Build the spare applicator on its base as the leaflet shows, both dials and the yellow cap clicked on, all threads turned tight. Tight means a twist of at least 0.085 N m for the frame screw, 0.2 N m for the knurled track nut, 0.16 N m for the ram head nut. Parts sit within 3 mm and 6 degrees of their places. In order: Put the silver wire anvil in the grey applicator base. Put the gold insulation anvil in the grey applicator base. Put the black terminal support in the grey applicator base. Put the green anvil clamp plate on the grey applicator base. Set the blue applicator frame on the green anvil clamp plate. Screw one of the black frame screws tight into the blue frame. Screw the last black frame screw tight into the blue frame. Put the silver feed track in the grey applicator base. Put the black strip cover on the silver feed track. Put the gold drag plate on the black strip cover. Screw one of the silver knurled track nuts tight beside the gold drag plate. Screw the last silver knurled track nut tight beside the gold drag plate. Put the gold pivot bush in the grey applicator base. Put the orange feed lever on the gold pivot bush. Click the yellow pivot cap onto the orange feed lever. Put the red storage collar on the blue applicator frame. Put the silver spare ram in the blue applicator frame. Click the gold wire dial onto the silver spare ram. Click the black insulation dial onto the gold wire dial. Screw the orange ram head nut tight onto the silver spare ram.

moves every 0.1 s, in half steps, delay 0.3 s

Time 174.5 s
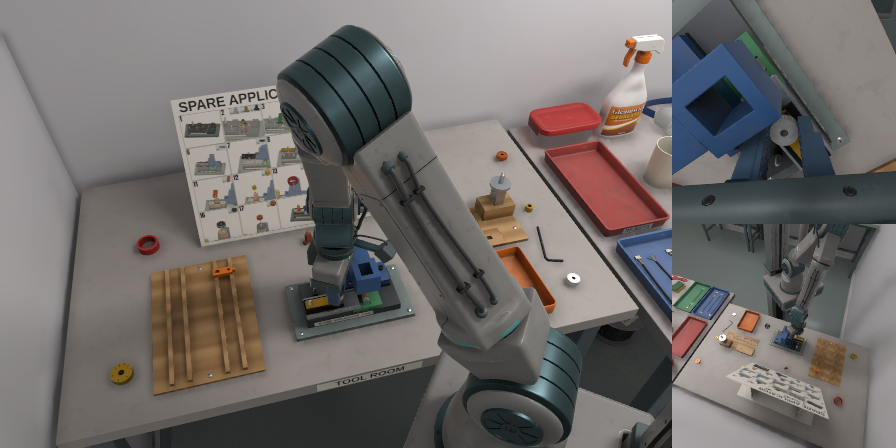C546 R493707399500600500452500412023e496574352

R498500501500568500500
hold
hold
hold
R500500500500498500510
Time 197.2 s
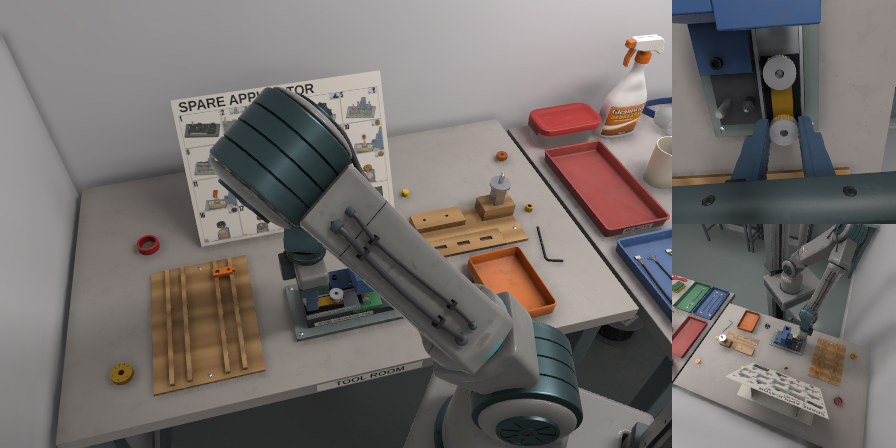C546 R482707396500600500511500401023e483581339

hold
R500500500500500500510
R500500500500500500508
hold
hold
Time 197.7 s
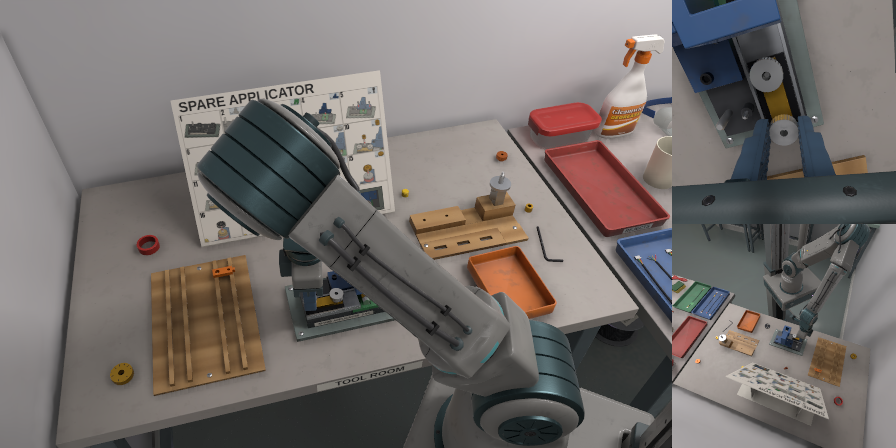C546 R482707396500600500505500400023e482581339

R500500500500492500500
R500500500500454500500
R500500500500412500500
R500500500500390500500
R500500500500386500500
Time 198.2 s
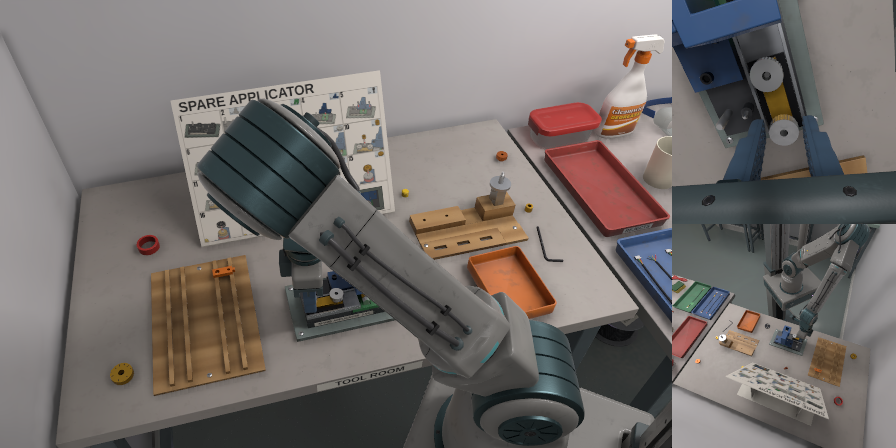C546 R482707396500600500511500401031e483581340

R500500500500384500500
R500500500500384500500
R500500500500386500500
R499500498500386500500
R499500498500386500500e526490522
